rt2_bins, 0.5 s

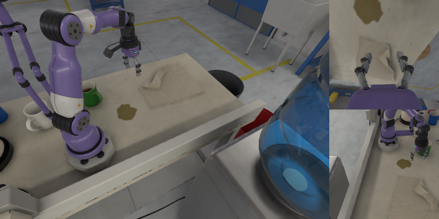R 297 147 152, 0 0 -100, -7 100 0, 62. Camera -4 -369 585, 45 46 -76, 74 -67 4

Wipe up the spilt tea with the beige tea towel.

0 165 100 59 128 128 138 75
